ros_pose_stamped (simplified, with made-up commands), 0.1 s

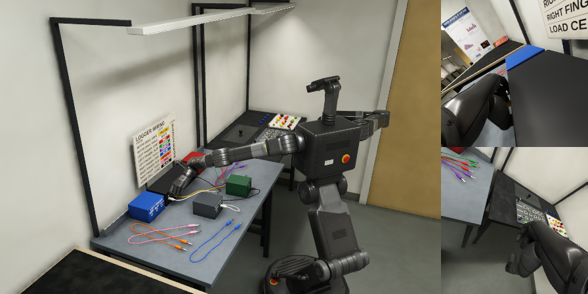R 446 -243 999, 0 0 -100, 94 34 0, 16, tips 17 25 106, 17 69 108, 6 43 74, -10 40 66, -22 39 60. L 354 721 851, -9 38 -92, 65 -68 -34, 11, tips 17 -29 106, 18 -65 108, 7 -43 74, -10 -41 63, -22 -40 58. Base. Camera -1291 1092 1947, 84 -34 -43, -38 -93 -1
right_pose: {position: {x: 0.4455, y: -0.2434, z: 0.9988}, orientation: {x: 0.573, y: 0.819, z: 0.002, w: 0.000}}
right_gripper: {position: 0.0160}
right_thumb: {thumb_x: 0.0171, thumb_y: 0.0250, thumb_z: 0.1061}
right_index: {index_x: 0.0174, index_y: 0.0686, index_z: 0.1077}
right_middle: {middle_x: 0.0064, middle_y: 0.0434, middle_z: 0.0739}
right_ring: {ring_x: -0.0100, ring_y: 0.0402, ring_z: 0.0663}
right_little: {little_x: -0.0215, little_y: 0.0389, little_z: 0.0597}
left_pose: {position: {x: 0.3538, y: 0.7210, z: 0.8513}, orientation: {x: -0.916, y: -0.349, z: -0.027, w: 0.196}}
left_gripper: {position: 0.0107}
left_thumb: {thumb_x: 0.0170, thumb_y: -0.0285, thumb_z: 0.1065}
left_index: {index_x: 0.0176, index_y: -0.0651, index_z: 0.1080}
left_middle: {middle_x: 0.0065, middle_y: -0.0433, middle_z: 0.0735}
left_ring: {ring_x: -0.0101, ring_y: -0.0408, ring_z: 0.0634}
left_little: {little_x: -0.0220, little_y: -0.0399, little_z: 0.0577}
base: {forward: 0.0000, left: 0.0000, turn_left: 0.000}

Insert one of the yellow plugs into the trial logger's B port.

right_pose: {position: {x: 0.4456, y: -0.2434, z: 0.9988}, orientation: {x: 0.573, y: 0.819, z: 0.003, w: 0.000}}
right_gripper: {position: 0.0157}
right_thumb: {thumb_x: 0.0171, thumb_y: 0.0248, thumb_z: 0.1061}
right_middle: {middle_x: 0.0064, middle_y: 0.0435, middle_z: 0.0740}
right_little: {little_x: -0.0213, little_y: 0.0388, little_z: 0.0598}
left_pose: {position: {x: 0.3540, y: 0.7208, z: 0.8513}, orientation: {x: -0.916, y: -0.349, z: -0.027, w: 0.195}}
left_gripper: {position: 0.0078}
left_thumb: {thumb_x: 0.0170, thumb_y: -0.0309, thumb_z: 0.1055}
left_index: {index_x: 0.0176, index_y: -0.0621, index_z: 0.1070}
left_middle: {middle_x: 0.0065, middle_y: -0.0432, middle_z: 0.0733}
left_ring: {ring_x: -0.0101, ring_y: -0.0398, ring_z: 0.0658}
left_little: {little_x: -0.0210, little_y: -0.0389, little_z: 0.0599}
base: {forward: 0.0001, left: 0.0000, turn_left: 0.000}
